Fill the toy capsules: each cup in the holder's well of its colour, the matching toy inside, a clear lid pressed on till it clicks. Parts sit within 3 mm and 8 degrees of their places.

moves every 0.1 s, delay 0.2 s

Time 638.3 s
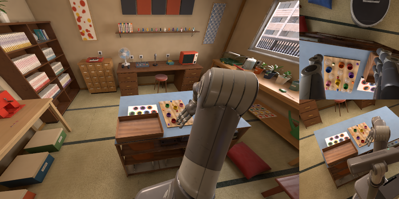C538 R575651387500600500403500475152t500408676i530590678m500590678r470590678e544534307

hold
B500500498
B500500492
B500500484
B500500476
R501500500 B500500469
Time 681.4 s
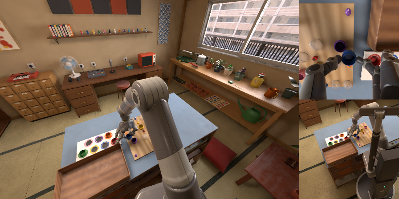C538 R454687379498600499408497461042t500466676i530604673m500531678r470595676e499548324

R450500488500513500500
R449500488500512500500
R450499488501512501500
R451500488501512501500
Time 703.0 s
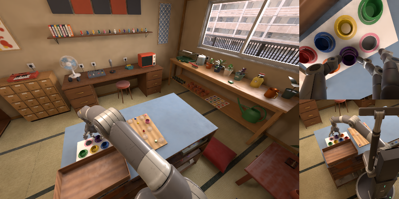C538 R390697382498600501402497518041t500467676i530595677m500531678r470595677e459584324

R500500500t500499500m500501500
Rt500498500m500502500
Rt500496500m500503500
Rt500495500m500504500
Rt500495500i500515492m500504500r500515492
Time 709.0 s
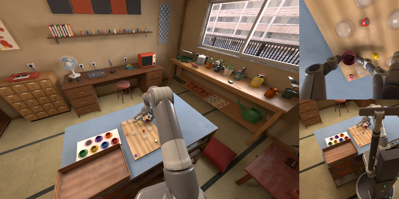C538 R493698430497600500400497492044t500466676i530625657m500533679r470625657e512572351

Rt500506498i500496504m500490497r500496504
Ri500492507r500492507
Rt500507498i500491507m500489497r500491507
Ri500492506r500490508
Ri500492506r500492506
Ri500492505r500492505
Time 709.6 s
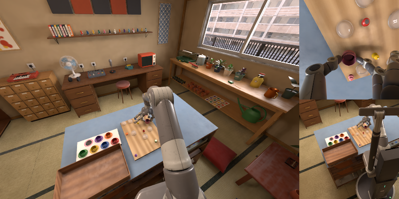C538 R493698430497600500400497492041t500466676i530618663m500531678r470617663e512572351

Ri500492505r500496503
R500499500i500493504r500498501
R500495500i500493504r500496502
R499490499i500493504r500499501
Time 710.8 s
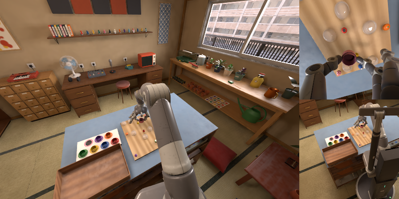C538 R476687422497600500400497493041t500467676i530599675m500531678r470606672e505564343

R452500478
R452500478500501501500e475501487
R452500478
R453499477500501500500
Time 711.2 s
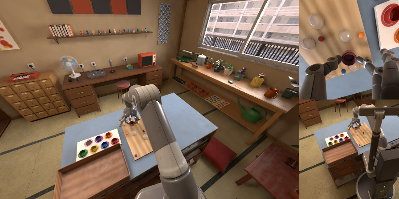C538 R455687412498600500400498494041t500467676i530599675m500531678r470606671e494564338

R453500477
R452500478500501500500
R452500478
R452500478500501501500
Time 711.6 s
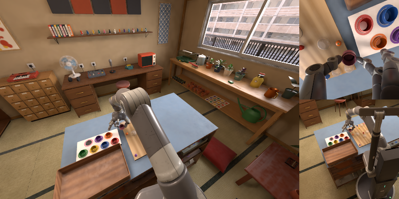C538 R434687402498600500400498496041t500467676i530599675m500531678r470606671e483565333

R453500478
R453499478500501500500
R453500477
R452500477500501501500
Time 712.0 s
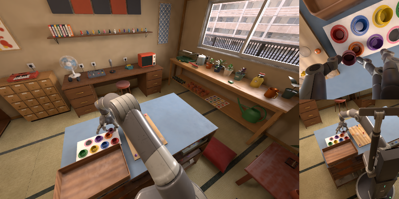C538 R413687392497600500400497497041t500467676i530599675m500531678r470606671e473570329

R453500478500501501500
R453500478
R453500478501501500500
R456501480
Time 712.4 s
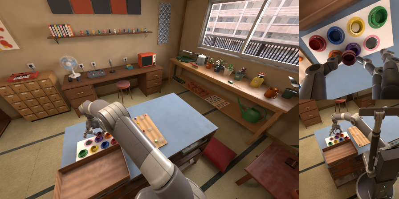C538 R392687382497600500400497499041t500467676i530599675m500531678r470606671e463577324

R468507485
R482513492500500501500
R492513497
R497509500
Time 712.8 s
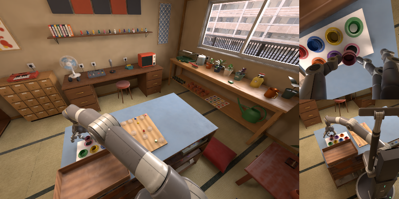C538 R374688374498600500400498500041t500467676i530599675m500531678r470606671e453589320

R500506500
hold
hold
hold
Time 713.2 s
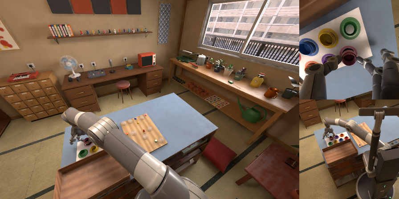C538 R372693373497600500400497500041t500467676i530599675m500531678r470606671e452593320

hold
R500503500
R501506500
R501510501
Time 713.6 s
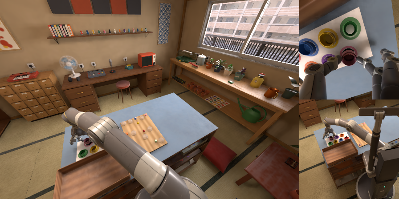C538 R372693373497600500400497500041t500467676i530599675m500531678r470606671e452593320

R501512501
R501511500
R500507500t500505499i500499500m500492498r500501499
Rt500502500m500497500
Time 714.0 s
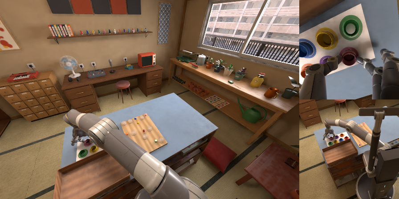C538 R372697373497600500400497500041t500467676i530599675m500531678r470606671e452595320

Rt500499500i500501500m500501500r500501500
Rt500498500i500501500m500502500
Rt500496500m500503500
Rt500496500m500504500
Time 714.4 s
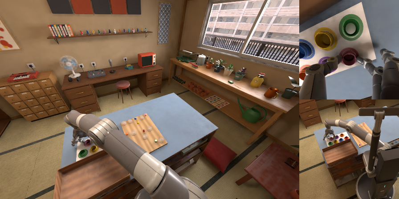C538 R372699373497600500400497500044t500466676i530599675m500533679r470604673e451596321

R501500500t500496500i500512493m500504500r500510493
Ri500518488r500514490
Ri500518488
Ri500514489r500510492
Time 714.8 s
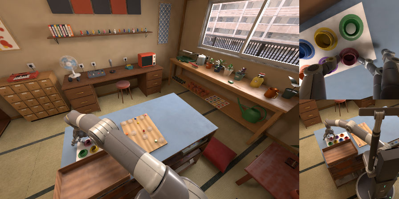C538 R372699373497600500400497500052t500462676i530605672m500537679r470611668e451596321

Ri500509493r500506495
Rr500504496
Ri500504496
Rr500502498
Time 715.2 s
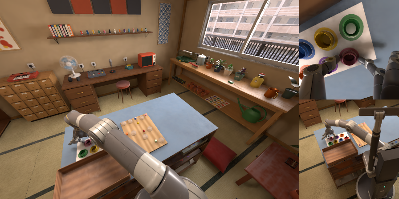C538 R372699373497600500400497500053t500461676i530622660m500538679r470623659e451596321

Rr500505496
R500499500
R500496500r500503497
R500492500
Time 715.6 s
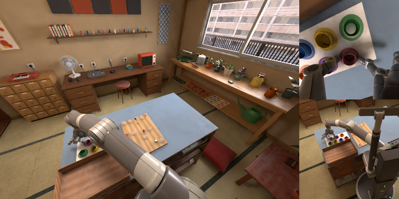C538 R372699373497600500400497500053t500461676i530624657m500538679r470623658e451596321

R502484500
R506477501
R515473504
R525474507
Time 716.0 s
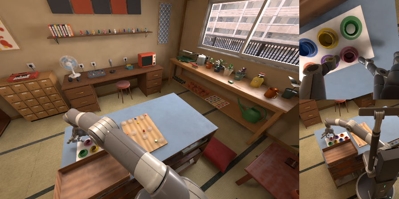C538 R373694373497600500400497500053t500461676i530625657m500538679r470625657e452593320

R534482509e517466500
R537492510
R532500509
R524503507
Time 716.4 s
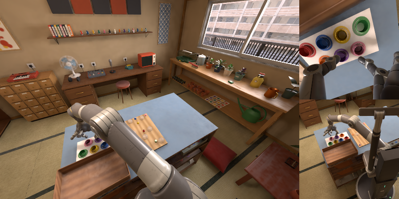C538 R384685376497600501400497500053t500461676i530625657m500538679r470625657e458580320

R515504504
R507504502
R502503501
hold
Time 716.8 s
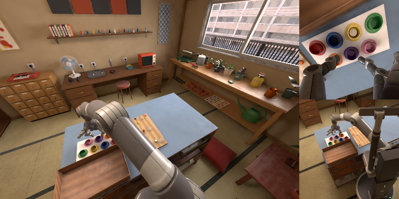C538 R394686379497600500400497500053t500461676i530625657m500538679r470625657e464573321

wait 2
Rt500497501m500503501
Rt500484504m500515503
Rt500465504m500534503
Rt500454500m500545499
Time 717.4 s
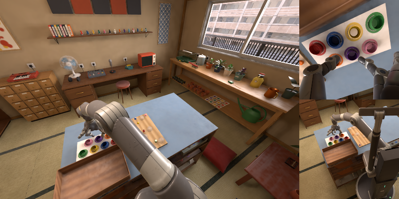C538 R394687379497600500400497500054t500460676i530625657m500538679r470625657e464574322

Rt500460496m500537496
hold
hold
Rm500503499
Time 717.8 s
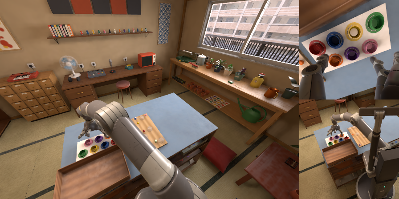C538 R394687379497600500400497500140t500418680i530625657m500582680r470625657e464574322

Rt500498499
R500497500
R500492500
R505487503500501500500
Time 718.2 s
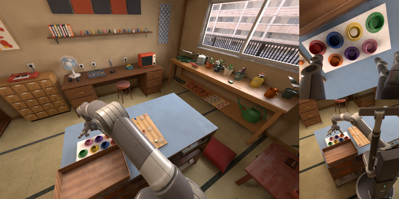C538 R394687379497600500400497500152t500408676i530625657m500590678r470625657e464574322

R513483510500502500500
R524486520500504500500t500508500m500491500
R535493528500505499500t500512500m500488500
R541498532499506499500m500488500
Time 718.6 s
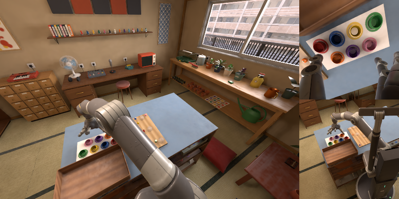C538 R396681381497600501400497502152t500408676i530625657m500590678r470625657e466571322

R542499534499507500500t500509499m500489500
R543500534500507500500t500507499m500489500
R543500534500507499500t500507500m500489500
R542500534500507499500t500507500m500489500
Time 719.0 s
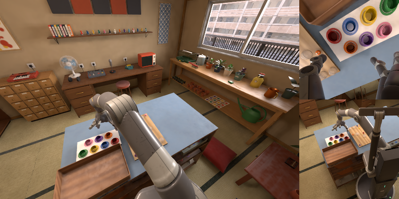C538 R413679394498600500401498511132t500420676i530625657m500576678r470625657e474568327

R542500534500507499500t500507500m500489500
R543500534500507499500t500508500m500489500
R543500534500506500500t500508500m500489500
R542500534500506500500t500509500m500488500e514508515
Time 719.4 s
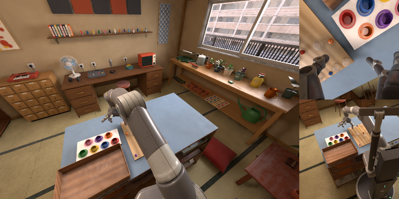C538 R432680409499600500402499521110t500428676i530625657m500562678r470625657e481568334

R543500534500507499500t500509499m500488495
R542500534500507499500t500509500m500488490
R543500535500507500500t500509500m500487483
R543502535500506500500t500510500m500489487
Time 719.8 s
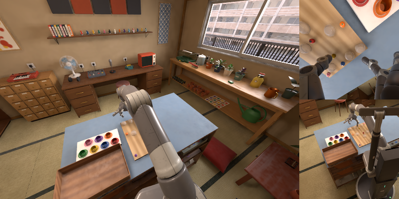C538 R450679424499600500405499531086t500437676i530625657m500547677r470625657e488572341

R543505534500506499500t500510499m500490492
R541510533501505499500t500511493m500490498
R540514532501503500500t500512487m500488499
R535518528t500512483m500494499
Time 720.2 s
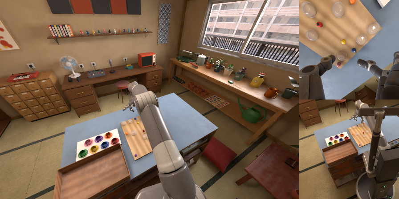C538 R469680440500600499408500540060t500448676i530625657m500532661r470625657e496580350

R527521522t500512488m500495500
R517520514t500509493
R508515507t500507498m500498500
R503508503t500505500
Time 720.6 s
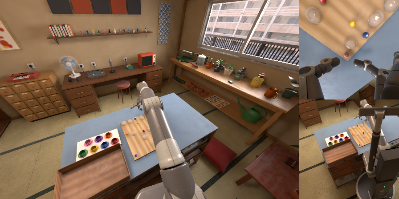C538 R484688452500600500410500543035t500464660i530625657m500522660r470625657e503594358

R501504501t500505501
R500502500t500507501
hold
Rt500500499
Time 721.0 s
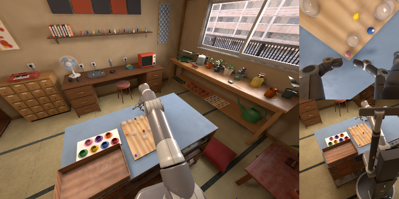C538 R487692454500600500410500543026t500471657i530625657m500520660r470625657e505598360

Rt500501499i500498502m500496499r500497502
Rt500502500i500501500m500499500r500500501
R500503500t500502500i500499501m500498499r500500501
R501507500t500502500i500500499m500502500r500502499
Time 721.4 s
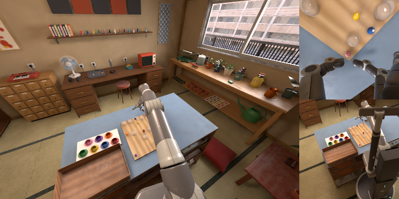C538 R487693454500600500410500543020t500475657i530624657m500519660r470623658e505598360

R501514500
R502521500i500504496
R502522500i500505496
R501516500
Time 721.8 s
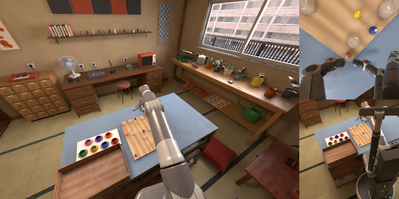C538 R487697454500600500410500543019t500477658i530620661m500520660r470625657e505599361

R500507500
R500503500i500501499
hold
hold
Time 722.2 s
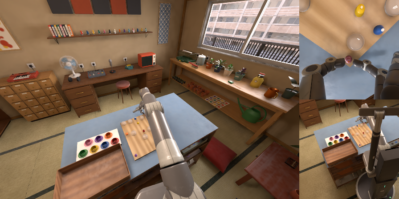C538 R487703454500600500410500543020t500477658i530625657m500520660r470625657e505603361

Rt500505500m500496500
hold
Rm500496500
Rt500504500m500495500
Rt500503500
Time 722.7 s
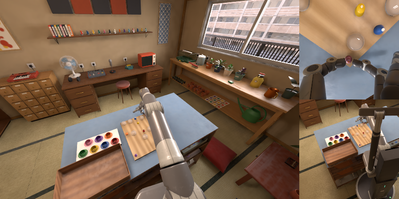C538 R487703454500600500410500543014t500480658i530625657m500518660r470625657e505604361

Rt500503500m500495500
Rt500499500m500499500
Rt500501498i500497502m500497498r500498502
Ri500495504r500495504
